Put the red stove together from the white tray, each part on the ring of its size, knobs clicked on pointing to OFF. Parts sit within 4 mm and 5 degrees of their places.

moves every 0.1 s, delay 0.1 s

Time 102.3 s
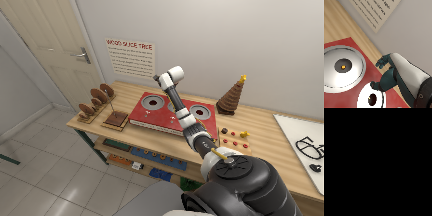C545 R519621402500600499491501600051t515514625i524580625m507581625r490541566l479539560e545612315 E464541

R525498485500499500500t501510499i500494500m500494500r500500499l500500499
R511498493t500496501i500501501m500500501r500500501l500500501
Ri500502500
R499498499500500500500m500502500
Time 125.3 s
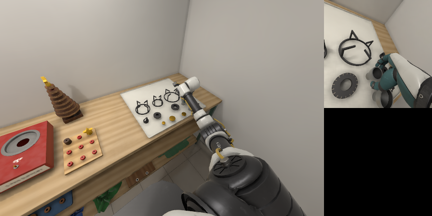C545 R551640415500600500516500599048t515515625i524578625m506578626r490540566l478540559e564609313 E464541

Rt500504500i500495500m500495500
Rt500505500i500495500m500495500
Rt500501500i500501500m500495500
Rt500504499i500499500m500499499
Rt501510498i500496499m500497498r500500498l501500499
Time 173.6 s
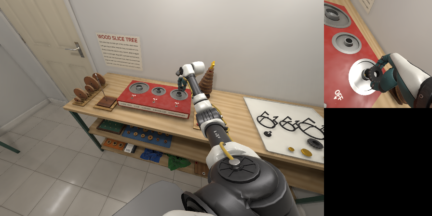C545 R543621423500600500473500596049t515514624i524578625m506578626r490542556l478542551e557596324 E464541

hold
hold
hold
R497508501
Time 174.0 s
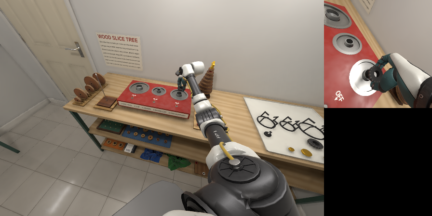C545 R543621423500600500473500596049t515514624i524578625m506578626r490542556l478542551e557596324 E464541

R494517503
R494522503
R497518501
R499514499
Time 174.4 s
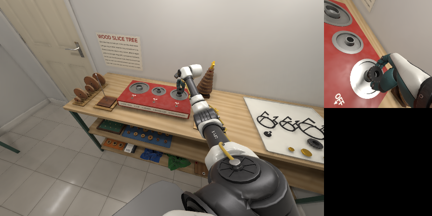C545 R542627425500600500473500596049t515514624i524578625m506578626r490542556l478542551e555598324 E464541

R500509498
R500503498
R500500498
hold
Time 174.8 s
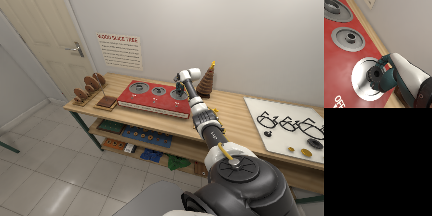C545 R541632425500600500473500596049t515514624i524578625m506578625r490542556l478542551e554599323 E464541

hold
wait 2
R501498498
hold
hold
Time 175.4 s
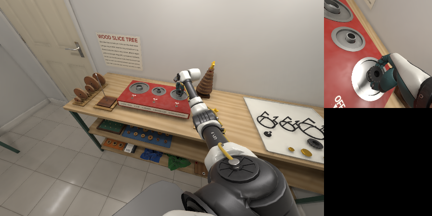C545 R542632425500600500473500596049t515514624i524578625m506578625r490542556l478542551e554599323 E464541

hold
R500499498t501511499i500494500m500494499r500501500
Rt500504500i500498500m500498500
Rt500499500i500501500m500501500r500499500
Rt500497500i499503500m500503500r500499500
Rt500495500i499505500m500505500
Rt500491500i500510500m500511500r500500503l500499504
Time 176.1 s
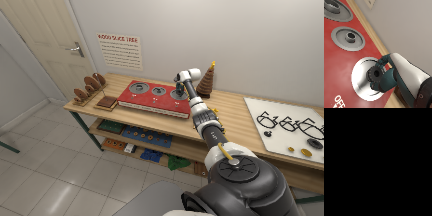C545 R542632425500600500473500596052t515512624i524580626m506579626r490542556l478542551e554599323 E464541

Rt500494500i500508500m500508500r500499504l500499503
Ri500504500r500499507l501498506
R499495498l501499503
R499485498r500500504l500500503
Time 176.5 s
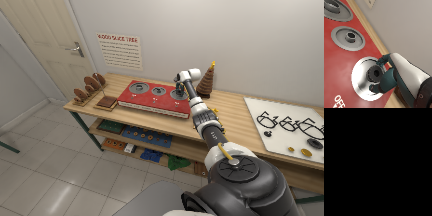C545 R542632425500600500473500596069t515505624i524589626m506589626r490540561l478540555e554599323 E464541

R501474496500502500500r500500502l500500502
R506471485500505500500r500500502l501499502
R509476474500508500500l501500501
R508486475500506500500r500500501l500500501
